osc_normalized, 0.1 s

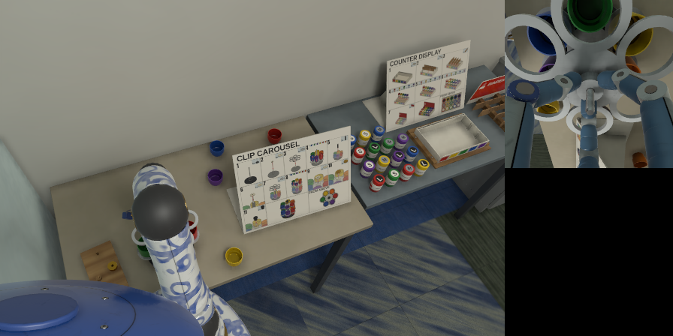R 400 -17 182, -1 -1 -100, 87 -49 0, 20, tips 0 -17 146, 16 9 146, -17 10 146. Base. Camera -193 41 1298, 51 -28 -82, -39 -92 7

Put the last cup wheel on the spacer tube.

[0.000, 0.000, 0.000, 0.000, 0.000, 0.000, 0.92, 0.000, 0.000, 0.000, 0.000, 0.000, 0.000, 0.000, 0.000, 0.000, 0.000, 0.000, 0.000]
